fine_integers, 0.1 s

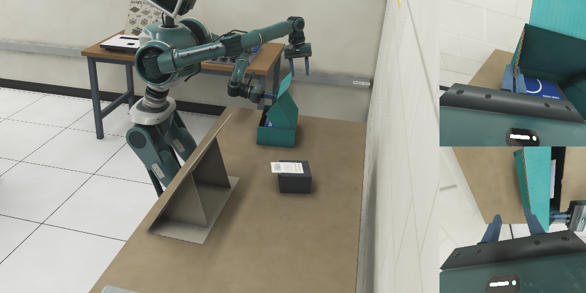R 594 45 1096, 18 1 -98, -98 -5 -18, 50. L 491 153 934, 99 2 -10, 2 -100 -1, 2. Base. Camera 749 -1937 1757, -22 86 -46, 97 25 1
59398,4515,109647,-21728,20739,-1875,4978,49109,15290,93384,-23153,-170,-20914,216,0,0,0

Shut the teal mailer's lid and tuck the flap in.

60248,4530,107443,-21700,20554,-2045,4978,49083,15286,93473,-23097,-231,-21090,0,-3,0,0
